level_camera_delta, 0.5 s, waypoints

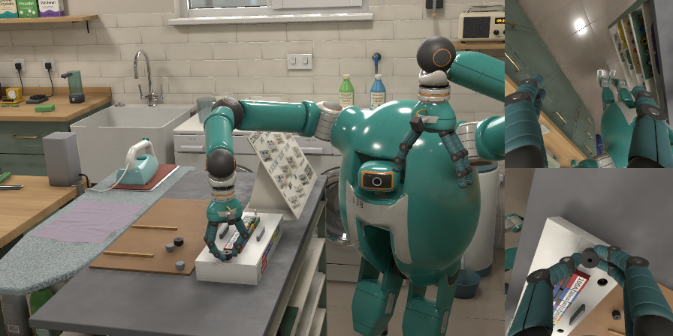R -94 678 1433, 1 100 -1, -95 1 -32, 16, tips 0 -17 145, 12 15 146, -12 17 146. L 340 406 1193, 0 100 0, -73 0 69, 126, tips 0 75 145, 12 -74 147, -12 -74 147. Base. Camera 1647, -1 30 95, 100 5 0

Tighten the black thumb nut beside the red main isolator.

R499500500502627499485t500519491i500484493m500484494 L500500501
